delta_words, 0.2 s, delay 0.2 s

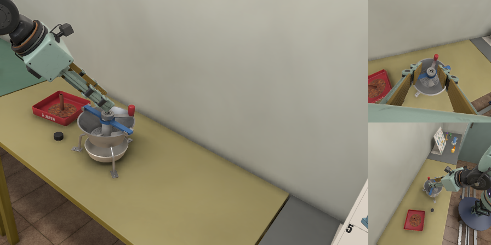R -173 506 843, 58 74 33, 47 2 -88, 56. Camera 714, 7 55 83, 99 -12 0

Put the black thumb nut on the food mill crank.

R left 83 up 7 away 33 tipnear 8 ccw 8 tipleft 12 close 10
